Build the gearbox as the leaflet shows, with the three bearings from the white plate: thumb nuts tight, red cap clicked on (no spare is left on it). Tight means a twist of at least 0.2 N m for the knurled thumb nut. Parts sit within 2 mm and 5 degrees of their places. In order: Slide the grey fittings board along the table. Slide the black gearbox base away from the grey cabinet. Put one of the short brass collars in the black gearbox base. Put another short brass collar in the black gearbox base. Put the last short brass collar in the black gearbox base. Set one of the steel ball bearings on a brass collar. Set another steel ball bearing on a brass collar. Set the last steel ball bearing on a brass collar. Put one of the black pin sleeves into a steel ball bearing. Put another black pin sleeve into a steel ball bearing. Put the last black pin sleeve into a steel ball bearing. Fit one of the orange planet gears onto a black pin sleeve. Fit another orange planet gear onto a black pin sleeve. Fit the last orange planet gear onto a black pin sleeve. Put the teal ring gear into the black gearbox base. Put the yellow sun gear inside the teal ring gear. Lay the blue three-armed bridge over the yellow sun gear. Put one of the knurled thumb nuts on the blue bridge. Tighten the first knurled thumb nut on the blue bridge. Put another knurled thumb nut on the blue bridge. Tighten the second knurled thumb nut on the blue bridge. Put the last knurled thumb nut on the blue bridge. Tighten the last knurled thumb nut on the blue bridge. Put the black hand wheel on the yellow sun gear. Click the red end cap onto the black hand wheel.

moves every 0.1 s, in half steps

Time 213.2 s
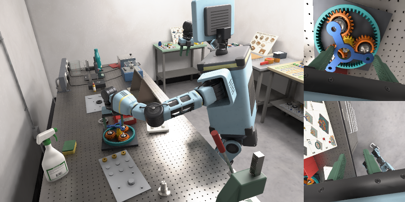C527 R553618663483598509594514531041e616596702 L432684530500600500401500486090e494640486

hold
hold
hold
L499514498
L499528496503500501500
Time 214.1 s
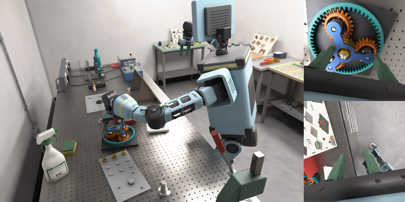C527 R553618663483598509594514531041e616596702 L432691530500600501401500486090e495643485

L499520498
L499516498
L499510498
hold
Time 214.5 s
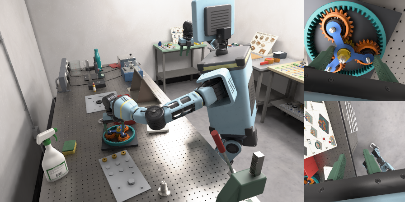C527 R553618663483598509594514531041e616596702 L432694530499600501401500486090e496644485

hold
L499502498498500501510
L499502498498500501509
hold
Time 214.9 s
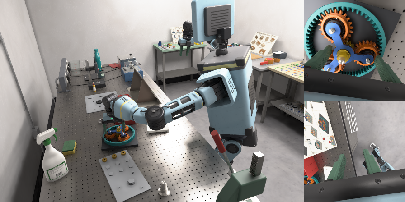C527 R553618663483598509594514531041e616596702 L432694529499600501401499486099e496644485

L501500502
L501496502
L500474500
L501450496500496500500
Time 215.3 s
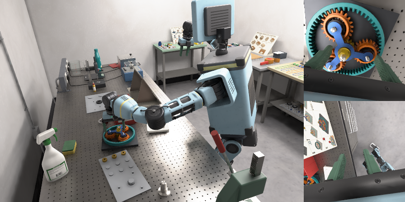C527 R553618663483598509594514531041e616596702 L432690529499600500401499486099e495643485

L510444473500484500500
L522454448500468500460
L530476424500454500460
L534500411501446497460
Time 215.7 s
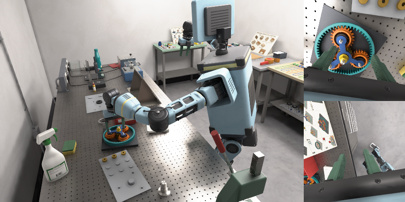C527 R553618663483598509594514531041e616596702 L437683517499600500409499459074e499640475

L536522411501444497473
L533534414500444500500
L533540418499444498500
L530542424499446498500
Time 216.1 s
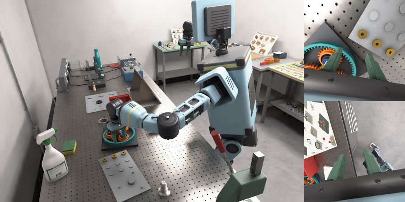C527 R553618663483598509594514531041e616596702 L445690498500600500434500425055e509639459

L523536439500458500500
L517524458500472500500
L509512478500484500500
hold
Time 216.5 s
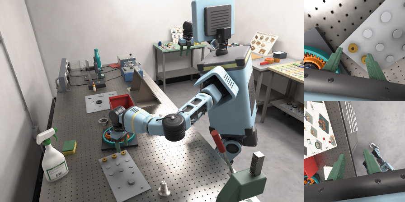C527 R553618663483598509594514531041e616596702 L448695490500600500449500414055e515637452

hold
hold
L501518504500502500488
L502534506
L501540504
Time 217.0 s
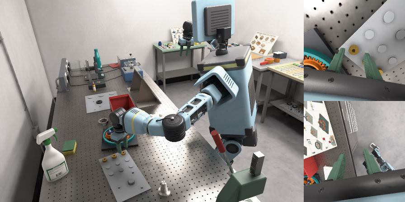C527 R553618663483598509594514531041e616596702 L448698491500600500449500414043e515638453

L500534500
L500530500
L500522500
L500514500
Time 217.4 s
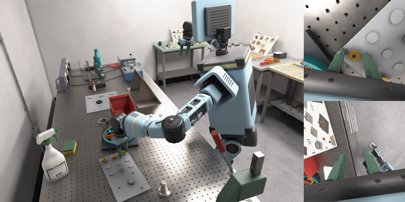C527 R553618663483598509594514531041e616596702 L448705491500600500449500414043e515640453

hold
hold
L500500500500500500474
hold
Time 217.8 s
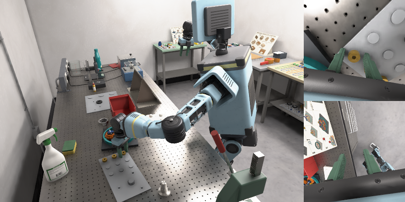C527 R553618663483598509594514531041e616596702 L448706491500600500449500414039e515640453

hold
hold
L500496500
L499476503
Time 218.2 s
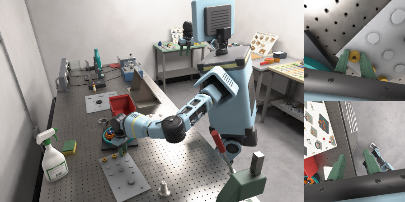C527 R553618663483598509594514531041e616596702 L448705491500600500449500414026e515640453

L494454508500498500500
L481442530500492500500
L467444556500488500500
L455454571499486498500
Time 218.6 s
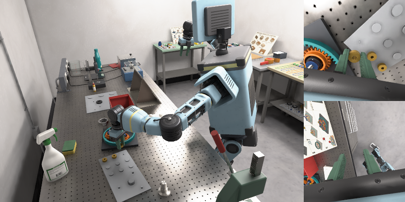C527 R553618663483598509594514531041e616596702 L444694497500600500453500412026e510640458

L451464577499484498500
L450468579500484500500
L452470581501484502500
L452482581498484501500
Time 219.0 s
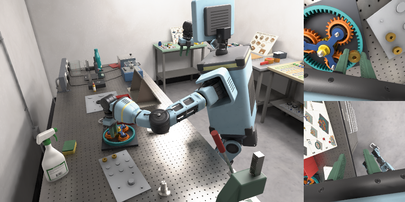C527 R553618663483598509594514531041e616596702 L433687515500600500464500407026e499642476

L453494576498486501500
L463500562500490500500
L474504541501492502500
L488504519
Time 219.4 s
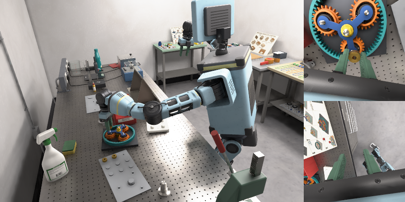C527 R553618663483598509594514531041e616596702 L425686528500600500473500404026e493641493

hold
hold
hold
L497508499
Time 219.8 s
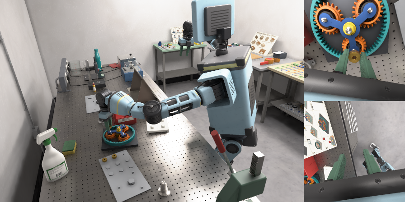C527 R553618663483598509594514531041e616596702 L424686529500600500473500404026e492641493

L496516499499500503500
L497518499
L498514501
L497510499
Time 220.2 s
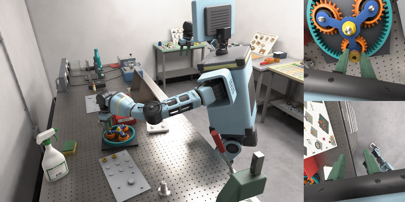C527 R553618663483598509594514531041e616596702 L424689529499600499473499404026e493642494

hold
hold
L497506499
L499504498
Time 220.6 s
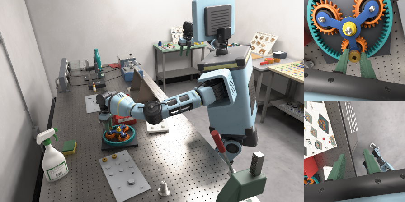C527 R553618663483598509594514531041e616596702 L424689529499600499473499404026e493642494

hold
L499506498
L498506501
L498506501
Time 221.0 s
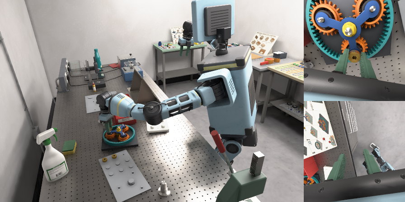C527 R553618663483598509594514531041e616596702 L424690529499600499473499404026e493642493

hold
hold
L499504498
L500506500
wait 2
L500502500499500498500
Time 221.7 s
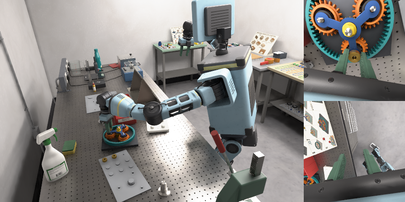C527 R553618663483598509594514531041e616596702 L424691529499600499473499404026e493642493

L500500500501506496500
L500500500501544497500
L500500500502584499500
L500500500502602499500
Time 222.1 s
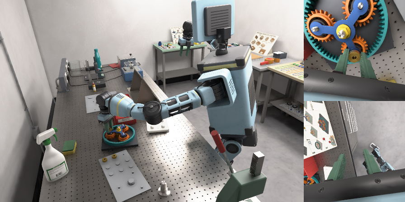C527 R553618663483598509594514531041e616596702 L424691529500600500443500418026e493641494

L500500500500606500500
L500500500502606499500
L500500500502604499500
L500500500500604500500
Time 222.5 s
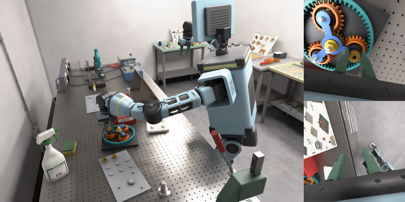C527 R553618663483598509594514531041e616596702 L424691529500600500401500483026e492640493

L500500500500606500500
L500500500500606500500
L500500500500604500500
L500500500500604500500
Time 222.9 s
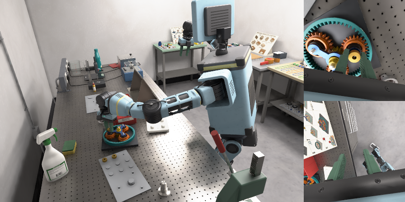C527 R553618663483598509594514531041e616596702 L424691529500600500419500558026e492639493

L500500500500606500500
L500500500500606500500
L500500500500606500500
L500500500500606500500
